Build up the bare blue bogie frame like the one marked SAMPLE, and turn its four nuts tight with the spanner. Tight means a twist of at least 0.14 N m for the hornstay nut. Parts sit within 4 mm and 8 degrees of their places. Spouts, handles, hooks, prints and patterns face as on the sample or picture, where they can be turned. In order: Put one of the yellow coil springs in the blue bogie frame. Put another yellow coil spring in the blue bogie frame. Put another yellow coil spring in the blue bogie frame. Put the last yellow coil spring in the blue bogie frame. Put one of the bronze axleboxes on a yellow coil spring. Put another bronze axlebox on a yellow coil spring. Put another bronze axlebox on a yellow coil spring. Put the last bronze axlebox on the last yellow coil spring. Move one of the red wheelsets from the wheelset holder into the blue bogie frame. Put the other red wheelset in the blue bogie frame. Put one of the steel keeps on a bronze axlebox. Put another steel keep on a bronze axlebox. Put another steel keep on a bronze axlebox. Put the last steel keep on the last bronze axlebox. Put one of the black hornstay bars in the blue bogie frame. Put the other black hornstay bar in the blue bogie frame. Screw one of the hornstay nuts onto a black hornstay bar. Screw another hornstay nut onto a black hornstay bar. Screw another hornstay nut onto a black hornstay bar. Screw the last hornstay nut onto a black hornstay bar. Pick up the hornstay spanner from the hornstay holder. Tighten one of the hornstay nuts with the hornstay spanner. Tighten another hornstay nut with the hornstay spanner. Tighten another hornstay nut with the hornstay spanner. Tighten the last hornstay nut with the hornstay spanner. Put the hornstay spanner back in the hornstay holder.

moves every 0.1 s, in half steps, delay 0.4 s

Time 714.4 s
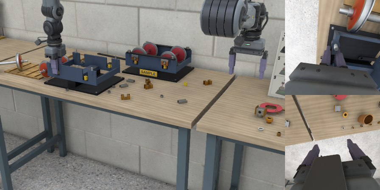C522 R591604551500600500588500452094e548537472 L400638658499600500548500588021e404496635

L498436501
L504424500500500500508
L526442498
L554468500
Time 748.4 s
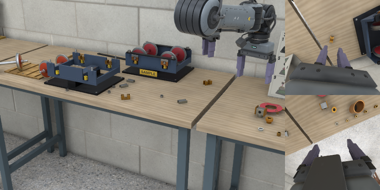C522 R595604542500600500573500431094e534537476 L577618658500600500457500590033e512518674

L507576496
L504592496
L502586499
L501558502
L501530502
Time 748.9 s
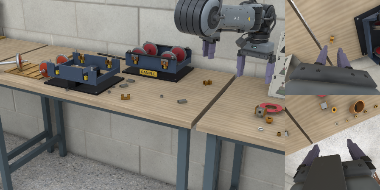C522 R595604542500600500572500431094e534537476 L578624658500600500457500590033e515522670

L501512502
L499506498500502500500
hold
hold
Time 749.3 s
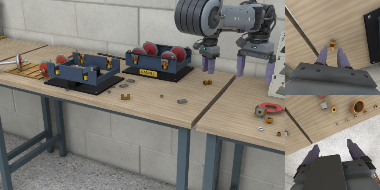C522 R595604542500600500573500431094e534537476 L579640657500600500457500590033e518528664

hold
L503514501
L503532501
L501542497
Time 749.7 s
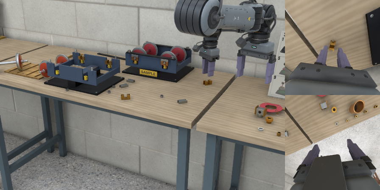C522 R595604542500600500572500431094e534537476 L578641657500600500458500591033e518528663

L500542500
L500532500
L500520500502500499482
L500510500
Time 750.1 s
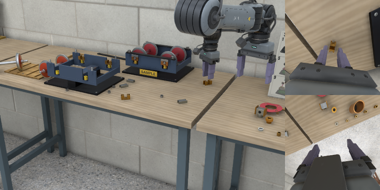C522 R595604542500600500572500431094e534537476 L579647657500600500458500591033e521531660

L500506500
hold
hold
hold
